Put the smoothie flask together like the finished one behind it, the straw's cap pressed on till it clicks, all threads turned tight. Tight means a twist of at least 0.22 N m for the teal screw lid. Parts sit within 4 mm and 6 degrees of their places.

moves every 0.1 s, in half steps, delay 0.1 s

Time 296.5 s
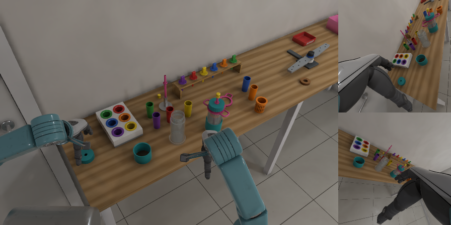C545 R529672380500600500508500600096t515488623i521606624m504606625e554683324 L434674394500600500492500400096t515512623i521394624m504394625e368660360

hold
R500496498 L500496498
R500488496e498488498 L500488498e506498508
R498476496e498476494 L500476496e507492510
R498464496502500500500e496466494 L498464496502500500500e508482506
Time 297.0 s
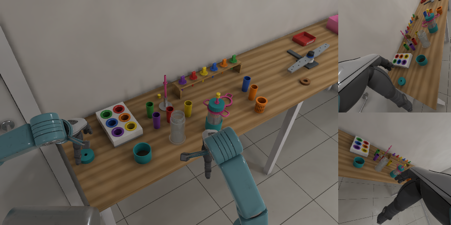C545 R529670380500600500508500600096t515488623i521606624m504606625e553680324 L434671393500600500492500400096t515512623i521394624m504394625e369659361

R500456496e494460496 L498456496e512476503
R500448498e490454499 L500448498e516472499
R500446500e490452501 L500448500e516468495
R500454500e492456498 L500454500e510466493
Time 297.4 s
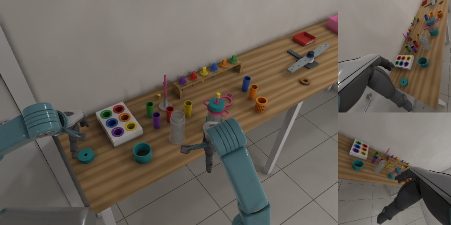C545 R529660379500600501508499600096t515488623i521606624m504606625e552673323 L434661392500600501492501400096t515512623i521394624m504394625e371655361

R500460500e494460496 L500458500e506466492
R500460500e494460498 L502458500e506466492
R500456500e494458498 L500458500e506466492
R500456500e494458496 L500456500e508466492
